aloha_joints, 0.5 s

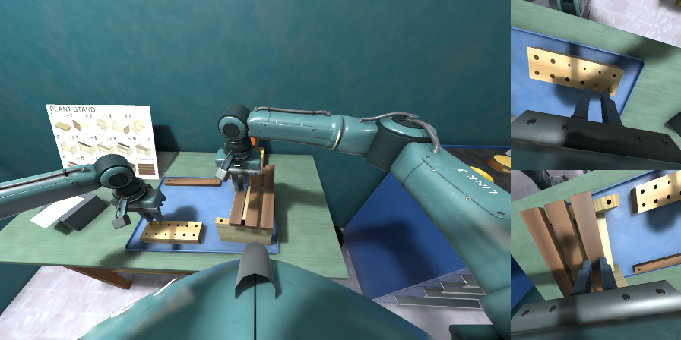R joints 85 8 -89 87 85 -90 85, 432 41 169, -1 0 -100, 10 99 0, 16. L joints 68 70 -87 117 75 -77 46, 377 310 83, 1 0 -100, 3 100 0, 20. Torso joints 410. Base. Head 0 45. Camera 111 0 560, 71 0 -71, 0 -100 0
[1.182, 1.227, -1.511, 2.036, 1.312, -1.350, 0.806, 0.18, 1.480, 0.133, -1.548, 1.521, 1.488, -1.578, 1.488, 0.15, 0.410, 0.000, 0.000, 0.000, -0.001, 0.787]

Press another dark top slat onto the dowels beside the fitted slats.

[1.182, 1.227, -1.511, 2.035, 1.312, -1.350, 0.805, 0.18, 1.464, 0.128, -1.558, 1.480, 1.470, -1.562, 1.453, 0.11, 0.410, 0.000, 0.000, 0.000, 0.000, 0.787]
